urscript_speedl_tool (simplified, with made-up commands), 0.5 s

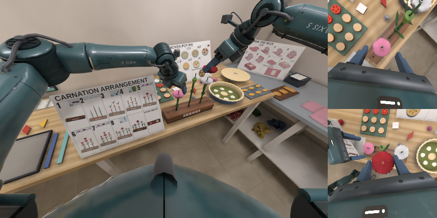R 197 210 453, -35 87 35, 71 0 70, 60. L 63 316 448, 32 86 39, 78 0 -63, 78. Base. Head 0 46. Camera 535, 0 72 70, 100 0 0

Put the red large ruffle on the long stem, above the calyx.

right: speedl(in_tool([-0.002, -0.010, 0.047, -0.10, 0.00, 0.17]), a=5)
right: rq_move(138)
left: speedl(in_tool([0.022, 0.007, -0.201, -0.20, 0.01, 0.33]), a=5)
left: rq_move(96)
set_base([0.000, 0.000, 0.000])
set_head([0.00, 0.00])
